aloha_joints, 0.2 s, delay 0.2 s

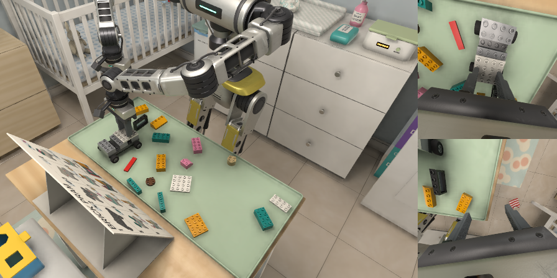R joints 79 63 -100 122 -106 76 -148, 350 -245 112, 0 0 -100, 50 -87 0, 76. L joints 78 0 -101 67 -97 75 71, 457 -52 79, 0 0 -100, 2 -100 0, 38. Torso joints 457. Base. Camera 789 657 787, -52 -48 -71, -71 71 4
[1.362, -0.007, -1.771, 1.165, -1.689, 1.311, 1.231, 0.35, 1.375, 1.099, -1.749, 2.127, -1.842, 1.325, -2.591, 0.69, 0.457, 0.000, 0.000, 0.000]

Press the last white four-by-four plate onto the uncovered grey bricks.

[1.378, -0.001, -1.763, 1.181, -1.681, 1.325, 1.236, 0.35, 1.374, 1.099, -1.749, 2.127, -1.844, 1.323, -2.591, 0.69, 0.458, 0.000, 0.000, 0.000]
